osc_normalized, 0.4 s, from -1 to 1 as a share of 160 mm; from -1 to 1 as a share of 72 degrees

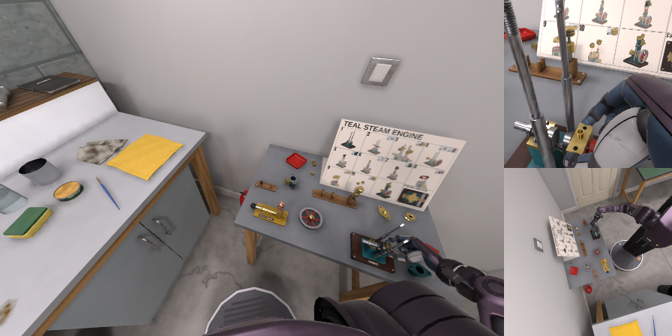R 216 -484 73, 34 54 -77, 86 -51 2, 17, tips 13 18 104, 13 58 105, 6 37 62, -8 34 55, -18 33 50. Base. Camera 126 -17 652, 66 -11 -75, -17 -99 0

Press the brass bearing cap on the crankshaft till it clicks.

[0.002, -0.001, 0.021, 0.000, 0.000, 0.000, 0.96, 0.003, 0.031, -0.004, 0.004, -0.033, -0.011, 0.000, 0.001, -0.016, 0.000, 0.000, -0.015, 0.001, 0.000, -0.015, 0.000, 0.000, 0.000]
